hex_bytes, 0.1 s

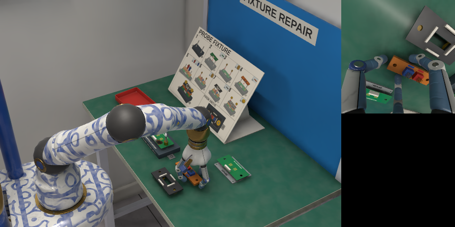R 84 1109 1135, -1 100 1, -50 -1 86, 55, tips 0 -35 146, 31 18 147, -31 18 146. Base. Camera 1131, 0 60 80, 100 0 0

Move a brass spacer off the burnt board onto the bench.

8008007DD8008008009C0800800800800800800800800800800800800
